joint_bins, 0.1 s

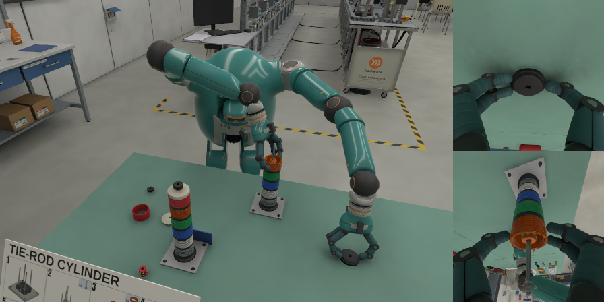R joints 139 38 -102 94 -72 47 110, 517 109 190, 23 36 -90, -87 50 -2, 56, tips 0 -38 138, 12 35 137, -12 35 138. L joints 107 45 -113 33 -53 54 84, 736 327 6, 27 -5 -96, 16 99 0, 48, tips 0 33 134, 12 -31 132, -12 -31 132. Torso joints 408. Base. Camera 1316 -42 746, -84 0 -54, 0 100 1

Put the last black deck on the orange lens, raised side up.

131 138 127 139 127 128 131 128 128 128 128 128 129 128 128 128 128 128 128 128 128 128 128 128 91 128 128 128 128 128 128 128 129 127 128 128 128 128
